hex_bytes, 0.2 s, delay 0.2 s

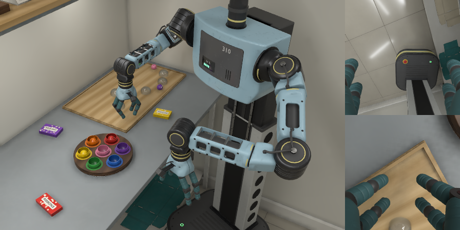R -179 991 1362, 0 100 -2, -88 -1 -47, 36, tips 18 -26 131, 19 26 131, -19 26 131, -19 -26 131. L 39 916 858, 0 100 0, -64 0 77, 112, tips 19 66 131, 19 -66 131, -19 -66 131, -19 66 131. Base. Camera 1051, 1 59 80, 100 -2 0

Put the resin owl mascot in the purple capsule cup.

6B55F37F48017EA708AD6800800800800800800800800800800800800800800800800800800000800800800800800800800800800800800800800800800
